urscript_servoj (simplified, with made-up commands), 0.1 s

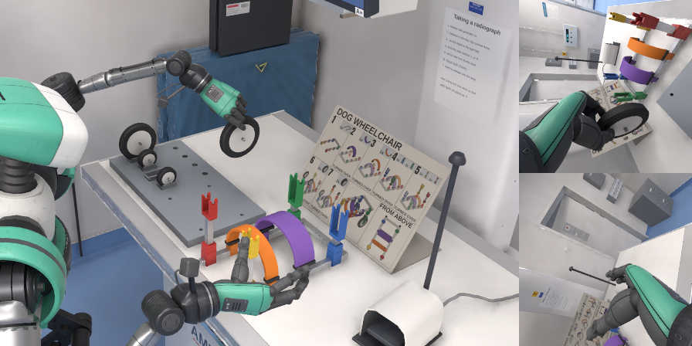R joints 11 47 22 137 -128 48 -64, 510 -249 344, 59 80 11, 80 -56 -21, 96, tips 15 -12 123, 21 106 124, 4 106 125, -13 107 122, -28 104 102. L joints 122 85 -92 104 101 -56 -60, 557 383 277, 61 27 -75, -41 91 0, 6, tips 15 -31 124, 16 -61 125, 6 -44 63, -10 -42 56, -22 -42 51. Torso joints 216. Base. Camera 276 -1116 1066, 19 83 -52, 98 -19 5
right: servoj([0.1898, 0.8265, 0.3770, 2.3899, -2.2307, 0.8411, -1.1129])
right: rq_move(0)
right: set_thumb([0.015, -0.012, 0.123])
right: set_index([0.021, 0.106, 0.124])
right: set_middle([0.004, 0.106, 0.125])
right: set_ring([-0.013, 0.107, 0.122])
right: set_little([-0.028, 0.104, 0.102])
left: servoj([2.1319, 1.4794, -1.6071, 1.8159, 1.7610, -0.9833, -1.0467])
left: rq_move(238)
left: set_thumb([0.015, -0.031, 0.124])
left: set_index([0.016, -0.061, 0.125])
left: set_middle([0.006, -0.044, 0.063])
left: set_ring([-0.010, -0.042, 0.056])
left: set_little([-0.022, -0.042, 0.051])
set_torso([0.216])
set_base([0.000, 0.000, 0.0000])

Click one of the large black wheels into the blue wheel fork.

right: servoj([0.1885, 0.8265, 0.3802, 2.3904, -2.2271, 0.8408, -1.1148])
left: servoj([2.1987, 1.3156, -1.6991, 1.7283, 1.7290, -0.9340, -0.9650])
left: rq_move(255)
left: set_thumb([0.017, -0.047, 0.119])
left: set_index([0.018, -0.045, 0.119])
left: set_ring([-0.011, -0.042, 0.056])
left: set_little([-0.021, -0.042, 0.051])
set_base([0.000, 0.000, 0.0004])
